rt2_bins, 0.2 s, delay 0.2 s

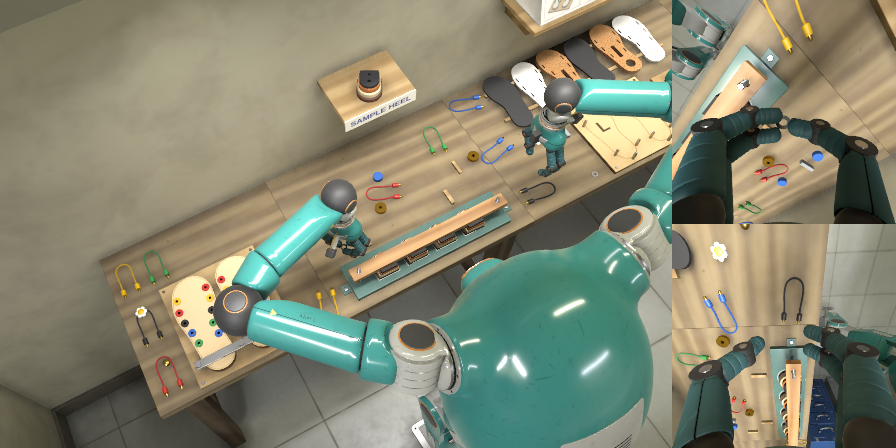R 378 -298 144, 0 0 -100, -100 -2 0, 43, tips 0 -30 146, 12 29 147, -12 29 147. L 417 201 104, 1 0 -100, 75 66 1, 5, tips 0 13 129, 12 -10 131, -12 -10 130. Base. Camera -198 455 1475, 44 -17 -88, -46 -88 -6

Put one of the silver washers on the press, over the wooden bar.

0 128 128 128 128 128 128 169 128 128 128 128 128 128 128 128 128 116 123 126 128 128 109 255 128 128 128 128 128 128 128 128 128 128 128 128
